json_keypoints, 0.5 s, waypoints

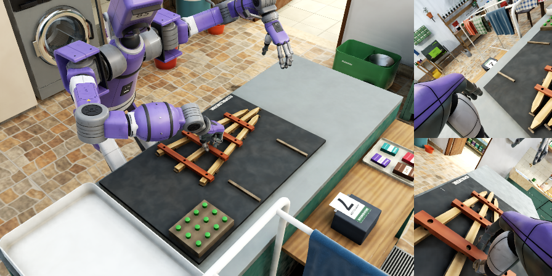R 496 4 51, 0 0 -100, 0 100 0, 15, tips 15 30 124, 24 60 125, 6 60 125, -10 43 56. L 472 387 229, 0 0 -100, -97 25 0, 96, tips 15 12 123, 21 -106 124, 4 -106 125, -13 -107 122. Base. Camera 1214 -783 1007, -52 55 -65, 73 68 0
{"right": {"points": [496.3, 3.8, 171.3, 496.4, -13.5, 51.3, 496.3, 21.3, 51.3], "thumb": [15.1, 30.4, 124.0], "index": [23.9, 60.3, 125.4], "middle": [5.8, 60.0, 125.3], "ring": [-10.1, 43.1, 56.1]}, "left": {"points": [471.9, 387.5, 349.0, 415.6, 401.8, 229.1, 528.0, 373.1, 229.0], "thumb": [15.1, 12.0, 123.1], "index": [21.1, -105.7, 124.2], "middle": [4.0, -106.2, 125.3], "ring": [-12.5, -106.9, 121.5]}, "base": [0.0, 0.0, 0.000]}

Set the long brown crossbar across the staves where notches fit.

{"right": {"points": [497.2, -0.5, 161.5, 496.5, -5.9, 41.2, 495.9, 14.1, 42.0], "thumb": [16.9, 49.6, 117.6], "index": [22.5, 52.0, 122.7], "middle": [5.4, 50.3, 121.2], "ring": [-10.0, 42.2, 56.6]}, "left": {"points": [471.8, 387.2, 349.3, 415.5, 401.5, 229.3, 527.9, 372.8, 229.2]}}
